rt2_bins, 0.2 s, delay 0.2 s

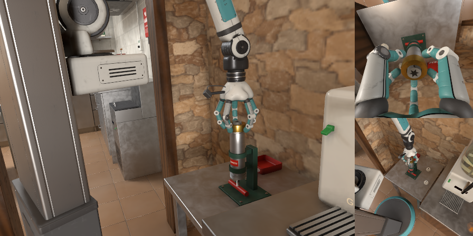R 452 -174 978, 0 0 -100, 100 9 0, 68, tips 0 -42 146, 40 -13 146, 25 34 146, -24 34 146, -40 -13 146. Base. Camera -219 -647 1224, 63 73 -25, 74 -67 -8

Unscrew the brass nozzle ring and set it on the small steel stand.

0 128 128 128 128 128 48 145 128 128 128 128 128 128 128 128 128 128 128 128 128 128 128 128 128 128
